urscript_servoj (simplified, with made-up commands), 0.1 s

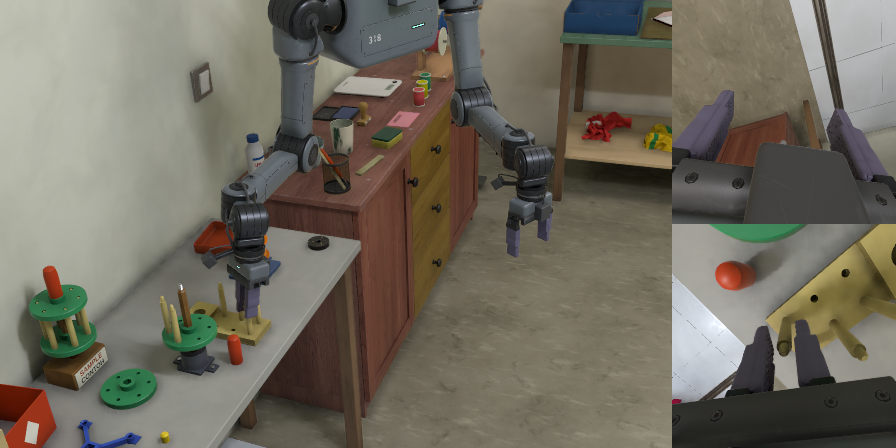R joints -9 -2 61 103 -46 -87 -103, 218 -565 87, 0 -17 -99, -100 0 0, 24. L joints 10 -5 -23 84 -2 -95 25, 459 61 97, 0 0 -100, 0 -100 0, 94. Torso joints 548. Base. Camera 1514 -1219 1092, -71 50 -49, 60 79 -7
right: servoj([-0.1608, -0.0313, 1.0592, 1.7891, -0.8062, -1.5142, -1.8031])
right: rq_move(190)
left: servoj([0.1771, -0.0795, -0.4022, 1.4697, -0.0298, -1.6637, 0.4391])
left: rq_move(0)
set_torso([0.548])
set_base([0.000, 0.000, 0.0000])

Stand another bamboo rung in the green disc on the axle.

right: servoj([-0.1608, -0.0303, 1.0583, 1.7884, -0.8057, -1.5148, -1.8027])
right: rq_move(255)
set_base([0.000, 0.000, 0.0003])
